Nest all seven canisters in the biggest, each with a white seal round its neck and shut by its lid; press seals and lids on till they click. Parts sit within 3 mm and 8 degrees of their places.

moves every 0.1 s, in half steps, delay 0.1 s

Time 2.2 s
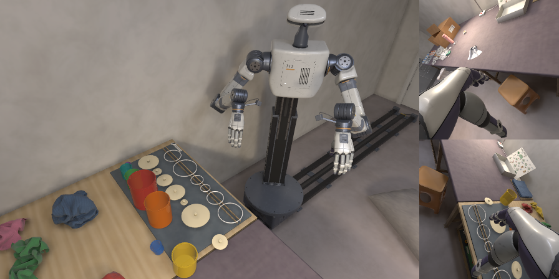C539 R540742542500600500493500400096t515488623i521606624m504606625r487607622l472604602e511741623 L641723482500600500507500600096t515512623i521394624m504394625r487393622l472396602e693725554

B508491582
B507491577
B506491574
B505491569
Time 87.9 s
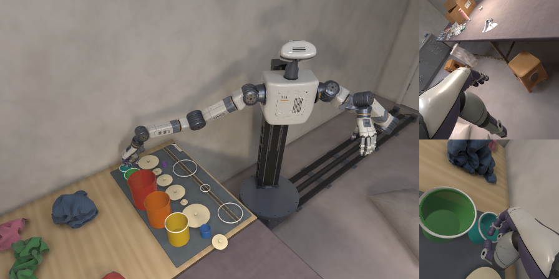C539 R381799557505600502405505468004t517532607i518559608m507545564r490541558l478541553e476749600 L676734523500600500494500600096t515512623i521394624m504394625r487393622l472396602e734738573

Rm499499507r500500504l500499503
Rm499500504r500500503
Rr500500502l500500502
Rm500501502r500500502
Rr500500502
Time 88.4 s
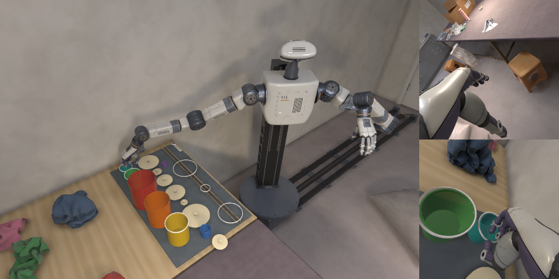C539 R381799557505600502405505468006t517532606i518563608m506544574r490540564l478540558e476749600 L676734523500600500494500600096t515512623i521394624m504394625r487393622l472396602e734738573

Rm500500501r500500502
R501498502l501499501
R506490508501502502500
R514482517501504502500
R534488540498512501500
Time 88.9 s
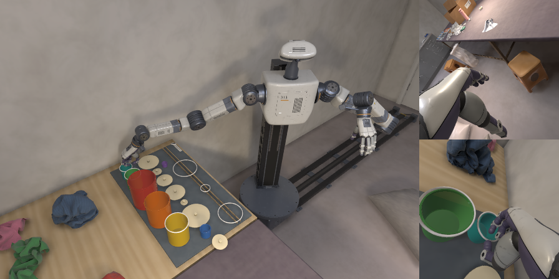C539 R383797558504600502405505469006t517532606i518563608m506543574r490540566l479539559e477751603 L676734523500600500494500600096t515512623i521394624m504394625r487393622l472396602e734738573

R550496563498522501500
R558506577498532501500
R556506575497536502500
R552510569497538502500
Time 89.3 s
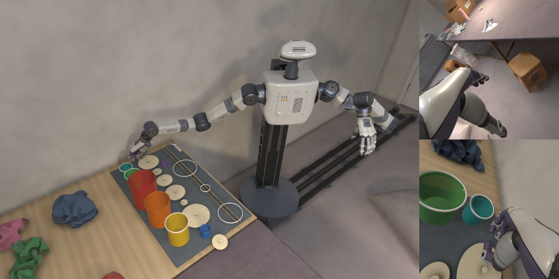C539 R393797572503600499401503488006t517532606i518563608m506543574r490540566l479539559e486765616 L676734523500600500494500600096t515512623i521394624m504394625r487393622l472396602e734738573

R550510563497538502500e545546542
R546510558497538502500e542538534
R544510557497538502500
R541510554497538502500
